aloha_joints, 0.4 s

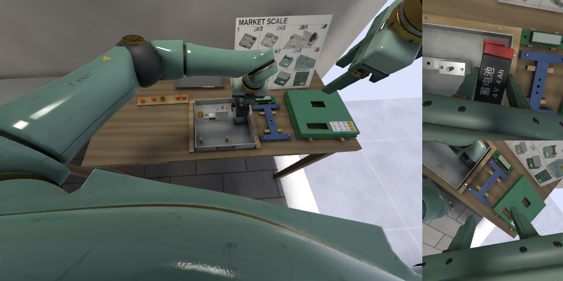R joints 106 53 -76 125 -132 120 -39, 437 -211 353, 34 2 -94, 88 -35 31, 62. L joints 87 -1 -97 71 -143 94 56, 539 -42 123, 29 5 -96, 15 -99 -1, 47. Torso joints 350. Base. Camera 124 11 565, 44 8 -90, 19 -98 0
[1.512, -0.010, -1.691, 1.241, -2.493, 1.648, 0.984, 0.43, 1.850, 0.931, -1.330, 2.185, -2.308, 2.087, -0.685, 0.56, 0.350, 0.000, 0.000, 0.000]

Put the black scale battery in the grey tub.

[1.467, -0.059, -1.753, 1.145, -2.484, 1.571, 1.101, 0.33, 1.847, 0.932, -1.330, 2.186, -2.308, 2.084, -0.684, 0.56, 0.351, 0.000, 0.000, 0.000]
